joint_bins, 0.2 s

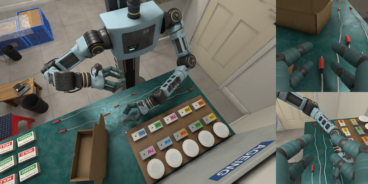R joints -13 65 40 131 137 -79 47, 326 -198 320, 9 91 -39, 99 -11 -2, 27, tips 19 -21 131, 19 22 131, -19 22 131, -19 -21 131. L joints 50 11 -77 83 98 -30 39, 422 -217 66, 0 -94 -35, -100 0 1, 28, tips 19 22 131, 19 -22 131, -19 -22 131, -19 22 131. Torso joints 648. Base. Camera 654 -277 816, -41 22 -88, 44 90 2

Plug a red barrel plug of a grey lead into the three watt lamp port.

128 128 128 128 128 128 128 63 128 128 128 128 128 128 128 128 128 128 128 128 121 119 129 115 129 131 115 41 128 124 127 128 133 127 128 133 127 128 123 127 128 128 128 128
